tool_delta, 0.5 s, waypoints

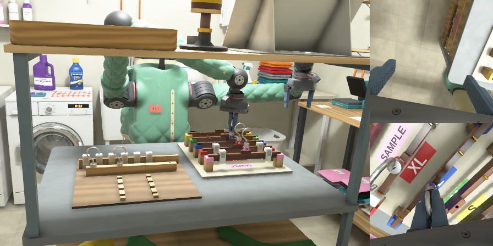R 217 369 1318, 0 100 1, -93 0 37, 4. L 541 292 1504, 0 100 0, -97 0 -26, 110. Base. Camera 500, 1 26 97, 100 -5 0

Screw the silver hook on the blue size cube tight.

R500500500500500619496 L500500500 B500500500
